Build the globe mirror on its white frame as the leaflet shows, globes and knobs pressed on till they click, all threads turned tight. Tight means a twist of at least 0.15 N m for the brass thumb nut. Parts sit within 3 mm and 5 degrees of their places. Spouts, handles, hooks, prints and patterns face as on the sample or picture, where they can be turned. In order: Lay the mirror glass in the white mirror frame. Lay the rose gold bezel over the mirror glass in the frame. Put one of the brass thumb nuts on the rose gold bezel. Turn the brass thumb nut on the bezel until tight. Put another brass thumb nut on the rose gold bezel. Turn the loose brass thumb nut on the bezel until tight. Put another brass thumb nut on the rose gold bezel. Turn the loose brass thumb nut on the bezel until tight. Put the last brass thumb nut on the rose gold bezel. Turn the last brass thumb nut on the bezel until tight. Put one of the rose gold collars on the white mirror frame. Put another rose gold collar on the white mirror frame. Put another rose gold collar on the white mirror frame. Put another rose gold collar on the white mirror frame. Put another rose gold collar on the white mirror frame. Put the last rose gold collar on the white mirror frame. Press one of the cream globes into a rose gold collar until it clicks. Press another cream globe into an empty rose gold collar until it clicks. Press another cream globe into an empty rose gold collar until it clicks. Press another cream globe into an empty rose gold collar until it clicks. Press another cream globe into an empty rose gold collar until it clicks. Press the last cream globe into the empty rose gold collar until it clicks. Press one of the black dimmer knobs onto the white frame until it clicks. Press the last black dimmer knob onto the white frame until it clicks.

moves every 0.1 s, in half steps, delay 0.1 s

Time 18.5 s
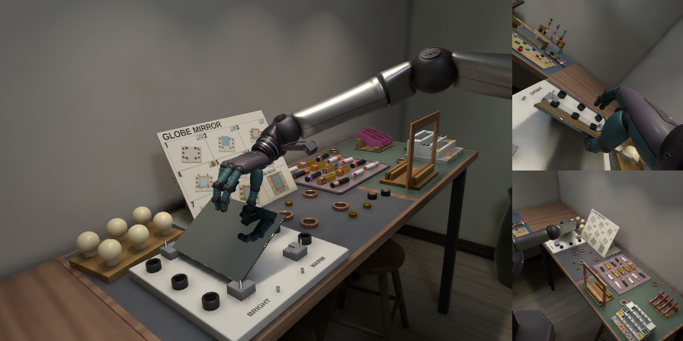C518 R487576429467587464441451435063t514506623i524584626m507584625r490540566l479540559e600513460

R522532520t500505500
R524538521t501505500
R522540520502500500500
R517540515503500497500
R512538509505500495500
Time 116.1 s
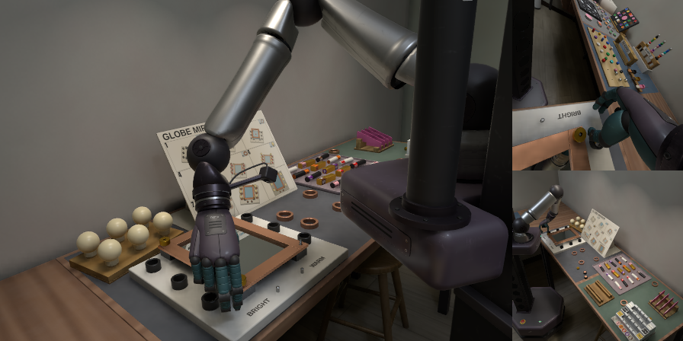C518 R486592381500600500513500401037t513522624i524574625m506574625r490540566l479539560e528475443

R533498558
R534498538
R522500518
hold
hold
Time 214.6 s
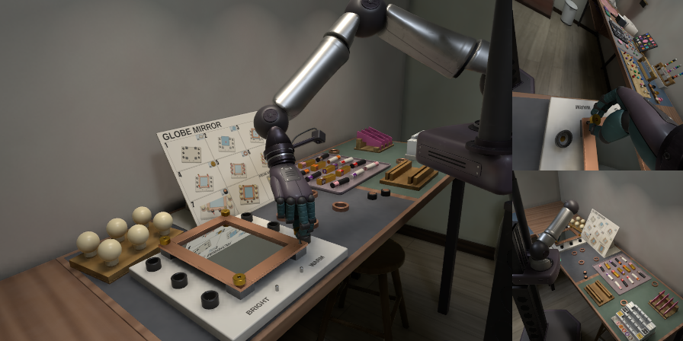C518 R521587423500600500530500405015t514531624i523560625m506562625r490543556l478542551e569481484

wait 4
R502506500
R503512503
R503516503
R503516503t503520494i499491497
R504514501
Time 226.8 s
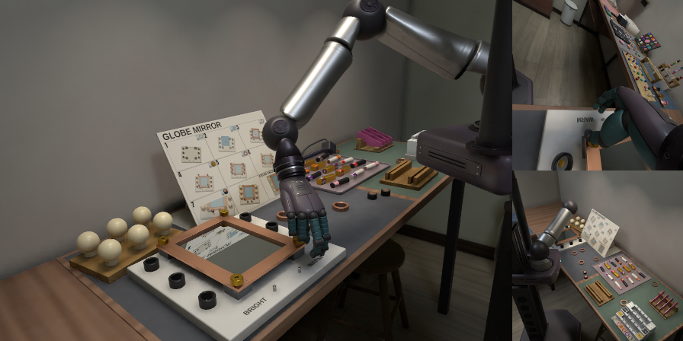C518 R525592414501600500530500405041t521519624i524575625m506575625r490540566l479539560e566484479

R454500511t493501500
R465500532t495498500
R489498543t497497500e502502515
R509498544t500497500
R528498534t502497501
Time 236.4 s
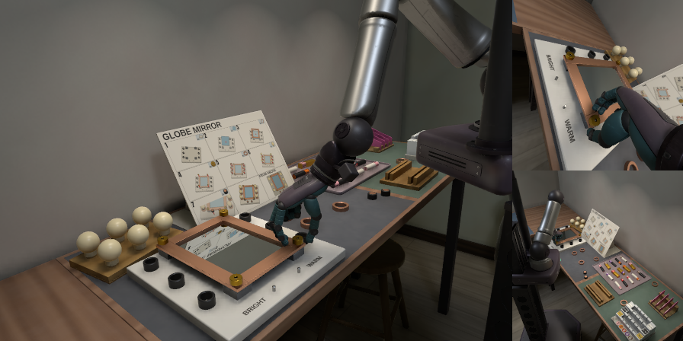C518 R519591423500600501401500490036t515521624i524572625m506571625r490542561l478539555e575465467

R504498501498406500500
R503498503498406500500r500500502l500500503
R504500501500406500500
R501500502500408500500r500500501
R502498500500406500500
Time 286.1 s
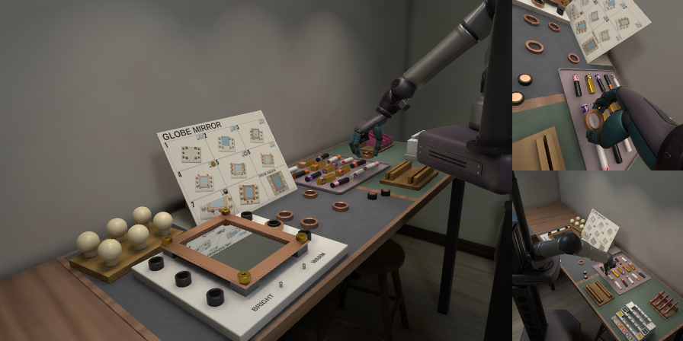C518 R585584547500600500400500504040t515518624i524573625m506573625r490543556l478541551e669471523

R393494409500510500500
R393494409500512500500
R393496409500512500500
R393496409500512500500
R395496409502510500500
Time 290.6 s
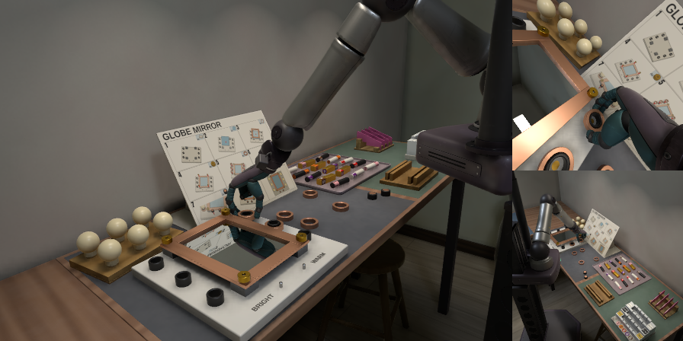C518 R490598469500600500407500536040t514518624i524572625m506573625r490543556l478541551e568476444

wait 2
Rt501514498i499494499m500493498
Rt500505500i500498500m500498500
R502498500t500499500i500501500m500501500
R504492501t500497500i500503500m500503500
R511470507500502500500t500496500i500505500m500505500
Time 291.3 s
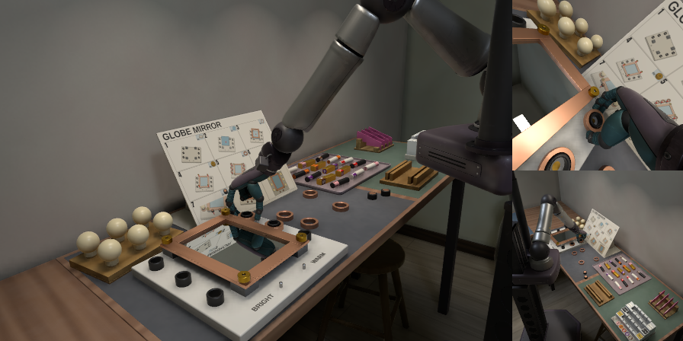C518 R490598469500600500407500536044t514516624i524574625m506574625r490543556l478541551e568476445

R524446521500504500500t500493500i500509500m500509500r500498504l500499502
R550444548500506500500t501496500i500507500m500507500r500499504l501498506
R574456575500508500500t501499500m500503500r500498507
R594478594500510500500r500500504l500499502
R602492602500510500500r500501503l500500502
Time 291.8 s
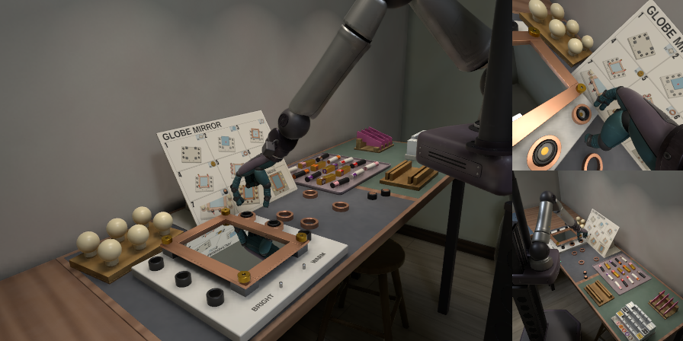C518 R499590477500600500408500539057t515510624i524582625m506583625r490541562l479539557e575465456

R604500603500510500500r500500502
R602504602500510500500r500500502
R602508601500510500500l500500502
R604512601500510500500r500499501
R604516601500510500500r500499501
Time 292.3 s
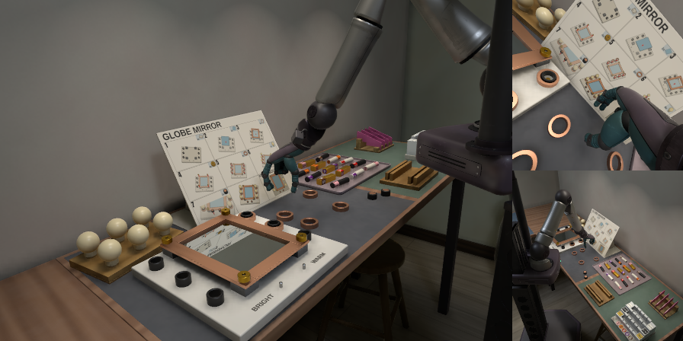C518 R519590499500600500411500546057t515511624i524583625m506582625r490541565l478539559e586460486

R601520598500510500500r500499501
R584532583500508500500l501500500
R566542564500506500500
R540536537
hold
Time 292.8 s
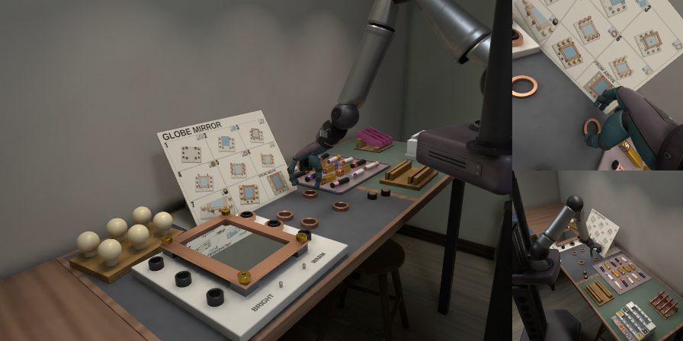C518 R537597517500600500414500551057t515511624i524583625m506582625r490540566l479539560e595464505

hold
hold
hold
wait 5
R502512499
R504524499
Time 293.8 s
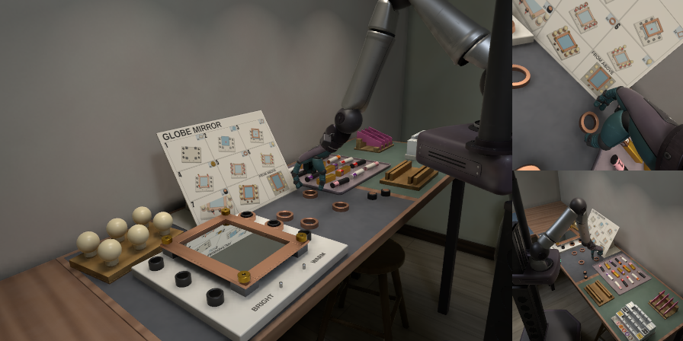C518 R538599518500600500414500551057t515511624i524583625m506582625r490540566l479539560e595465506

R504530499
R502526499
R502516499
R502508499
hold
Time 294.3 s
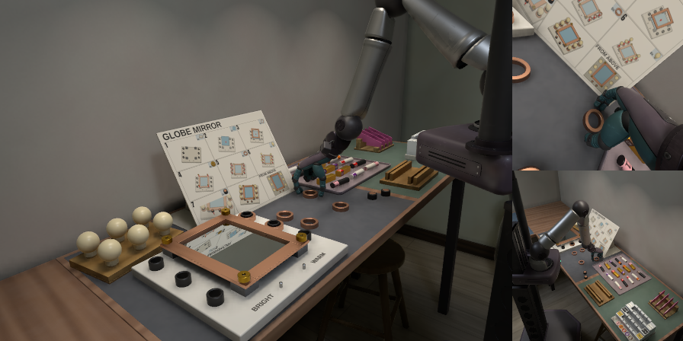C518 R539604518500600500414500551057t515511624i524583625m506582625r490540566l479539560e594469509

hold
hold
Rt500505500i500495500m500495500
R503496497
Rt500505500i500495500m500495500
R503498497t500504500i500495500m500495500
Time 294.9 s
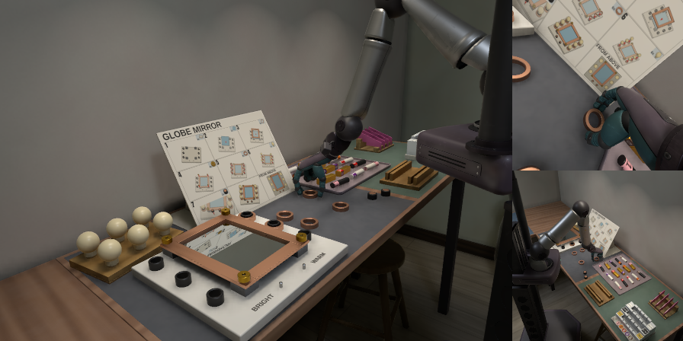C518 R539604518500600500414500551046t515516625i524577625m506577625r490540566l479539560e594469509

R502500499t500504500i500495500m500495500
Rt500504500i500495500m500495500
Rt500501500i500499500m500499500
Rt500508499i499497499m500497499r500500499l500500499
Rt501515497i499495499m500495498r500500497l500500497
R502496499t501519496i499492498m500492497
R501478494t501517497r500500497l501500497
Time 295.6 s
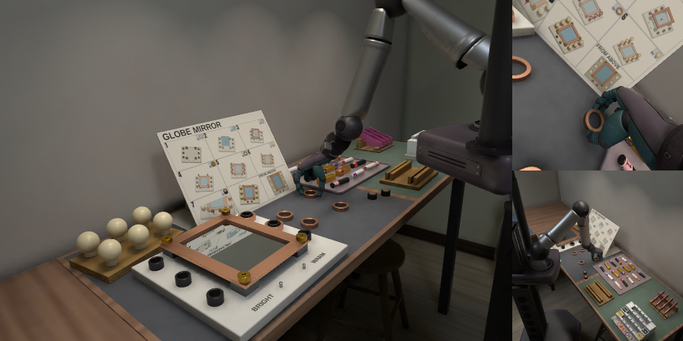C518 R539604518500600500414500551041t515518624i524574625m506574625r490540564l479539558e594469509

R502458486t501517497i499490499m500490498r500500497
R499444465r500500497l501501498
R495438441r500500497l500500498
R491442421e497448425
R490448417i499491498r500501497l500500498e495454424
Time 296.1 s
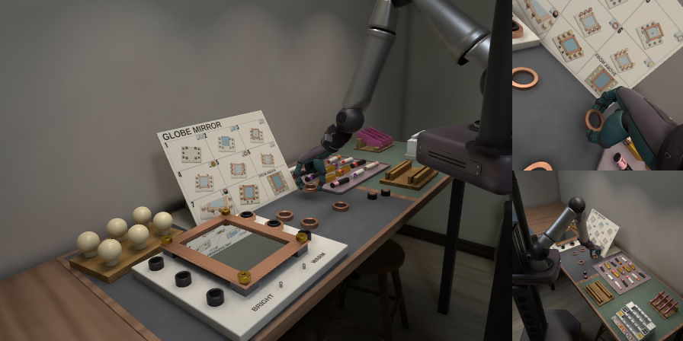C518 R538595512500600500414500551040t515518624i524573626m506573626r490540560l479540554e595460499

R496466437e497470446
Re498484468
Rt501518496r499501499l500501499
hold
hold
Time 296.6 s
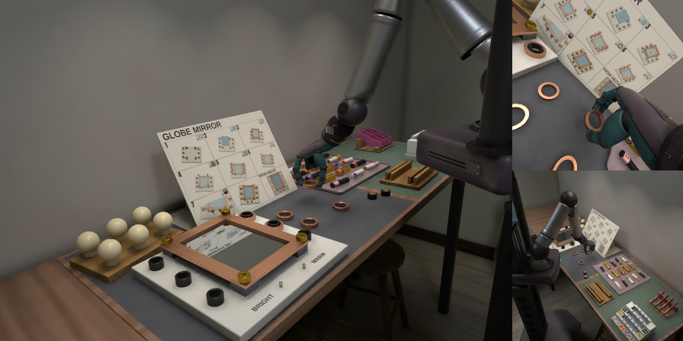C518 R537590502500600500414500552040t515518624i524573626m506573626r490541557l478541552e594456492

Rr500501499l500501499 B499501500
B493503500
B483508500
B470514500
B459520500
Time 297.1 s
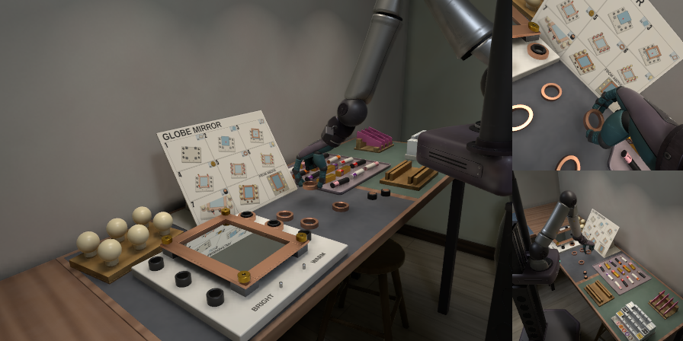C518 R536590495500600500414500551040t515518624i524573626m506573626r490542556l478542551e593456484

B451524500
B446526500
R502498500 B445527500
B446526500
B450524500
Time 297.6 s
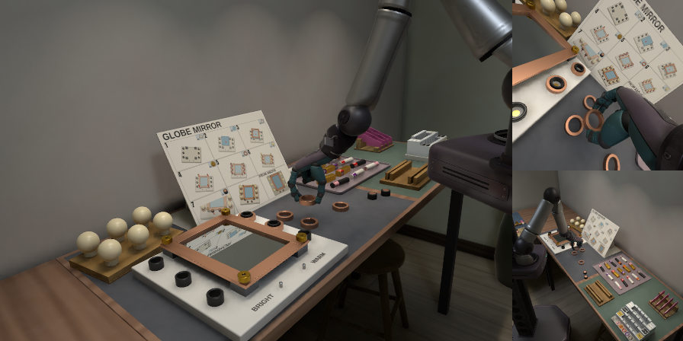C518 R530590467500600500414500551040t515518624i524573626m506573626r490542556l478542551e587456453

B457521500
B467516500
B478511500
B490505500
hold
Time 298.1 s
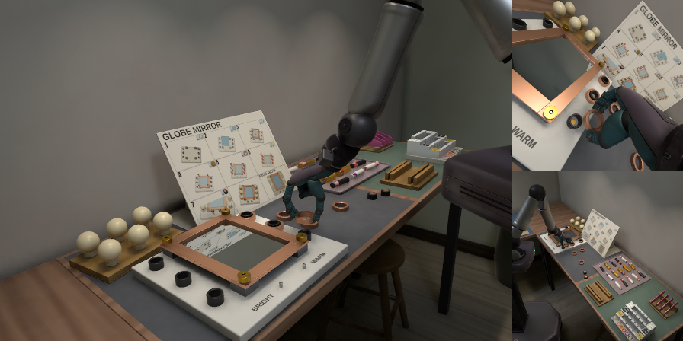C518 R526590446500600501414500551040t515518624i524573626m506573626r490542556l478542551e583456436

hold
hold
hold
hold
hold
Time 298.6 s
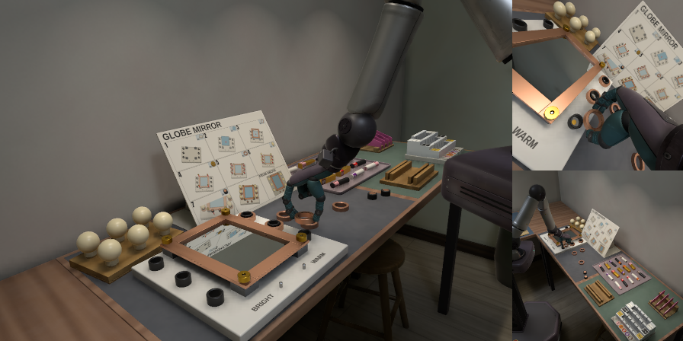C518 R526590446500600500414500551040t515518624i524573626m506573626r490542556l478542551e583456436

hold
R500490477
R498486458
R497496454
R499514465
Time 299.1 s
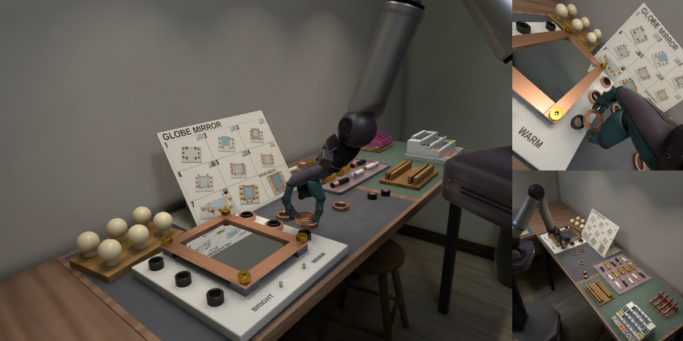C518 R525588441500600500414500551040t515518624i524573626m506573626r490542556l478542551e582455432

R501518482
R501512490
hold
hold
hold
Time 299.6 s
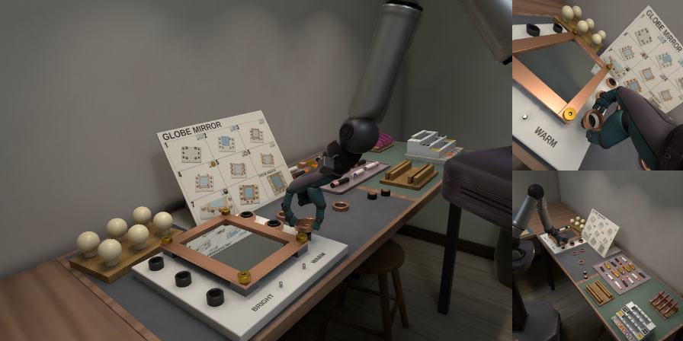C518 R525591439500600500414500551040t515518624i524573626m506573626r490542556l478542551e580457432

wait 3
R502510500
R502520500
R502524500
R500524500
R502524500
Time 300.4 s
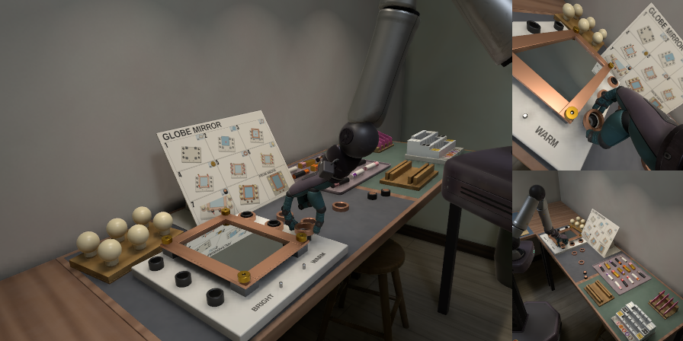C518 R525594439500600500414500551040t515518624i524573626m506573626r490542556l478542551e578460435

R502526499
R502520499
hold
hold
hold
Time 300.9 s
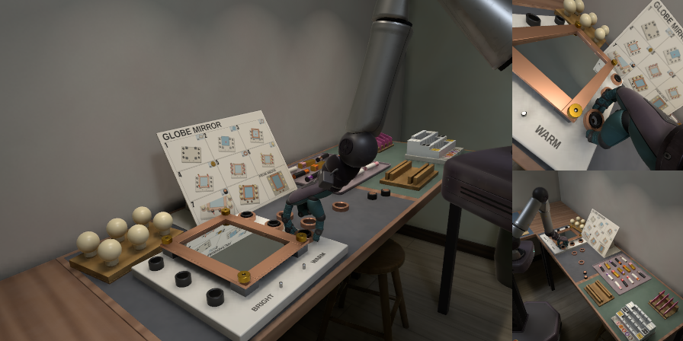C518 R524598439500600500414500552040t515518624i524573625m506573625r490542556l478542551e575463437

Rt501514498i500494499m499493498r500501500
R502500499t500505500i500498500m500498500
R504498499t500499500i500501500m500501500r500499500
R504494501t500497500i500503500m500503500r500499500
R509472506t500495500i500505500m500505500
R514450518500498500500t500493500i500509500m500509500r500499504l500498504
R531444547500494500500t500496500m500507500r500499503l500499503
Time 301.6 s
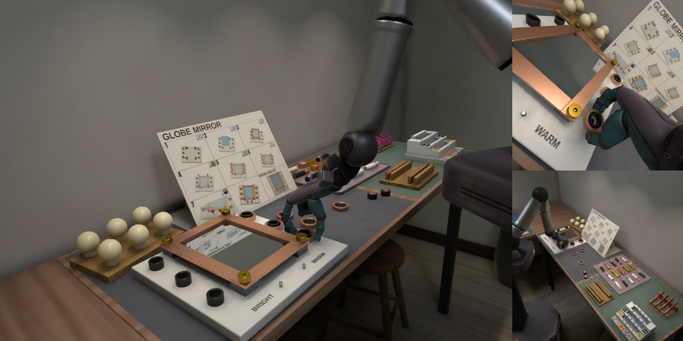C518 R525595441500600500414500551052t515512625i524579626m506579626r490541557l478541552e578460436

R550456577500492500500t500499500i500504500r500499507l501498505
R563476601500490500500l500500503
R571492611500490500500l500500503
R572502615500490502500m500499500r500500502l500500502
R572506615500490502500r500500502
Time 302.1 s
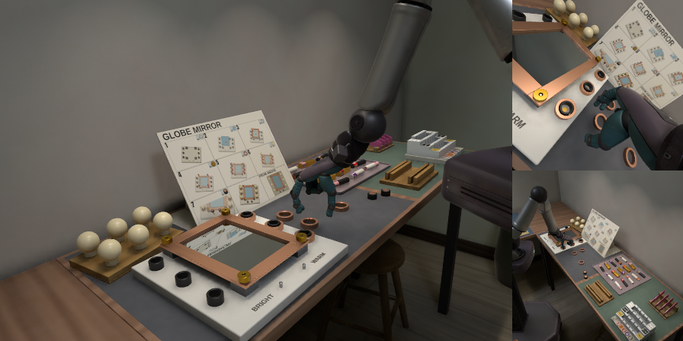C518 R535590457500600500411500546057t515511624i524583626m506583626r490540564l478540557e596456449

R574510616500490502500l501500501
R574512616500490500500l501500501
R572516615500490500500
R569520611500490500500l500499501
R559532593500492500500
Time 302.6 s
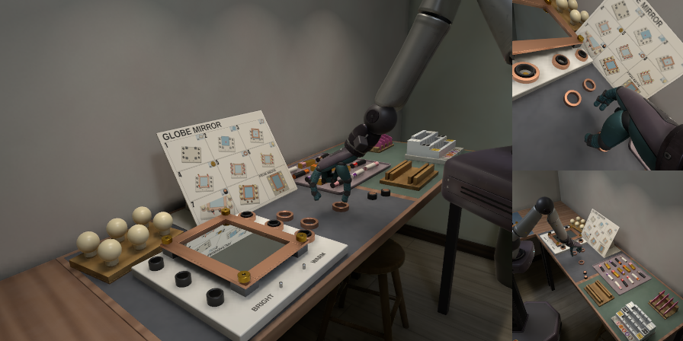C518 R550592481500600500408500539057t515511624i524583626m506582626r490540566l479540559e620464467

R546542570500494500500
R527534540
hold
hold
R502500500
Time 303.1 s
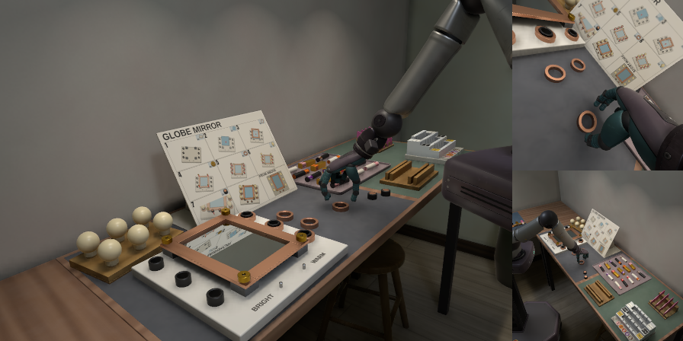C518 R557598493500600500407500536057t515511624i524583626m506582626r490540566l479539560e630472474

hold
hold
hold
R502510492
R501520488
R501528488
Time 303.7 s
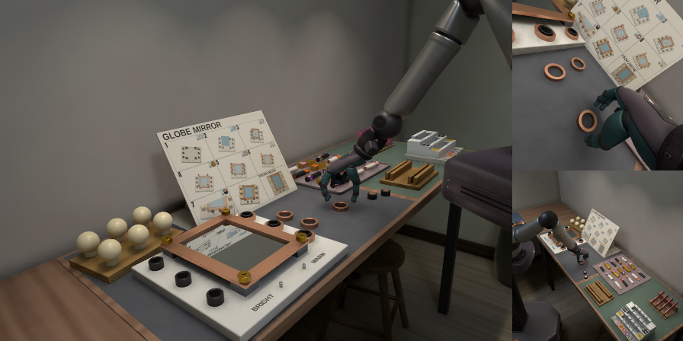C518 R557600492500600500407500536057t515511624i524583626m506582626r490540566l479539560e629473475

R500528492
R501520496
hold
hold
hold
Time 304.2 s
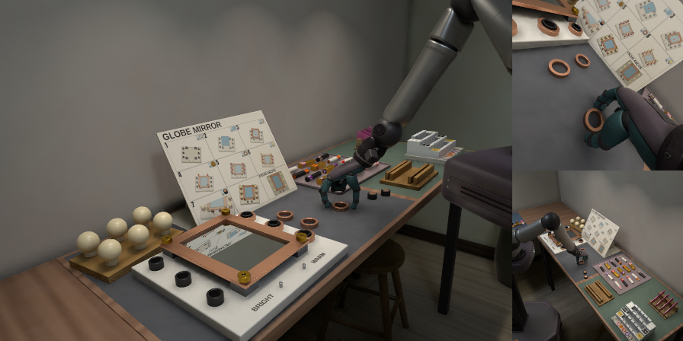C518 R557604492500600500407500536057t515511624i524583626m506582626r490540566l479539560e627476477

R503500497t500505500i500495500m500495500
hold
Rt500505500i500495500m500495500
R503500497t500504500i500495500m500495500
Rt500504500i500494500m500495500
Rt500504500i500494500m500495500
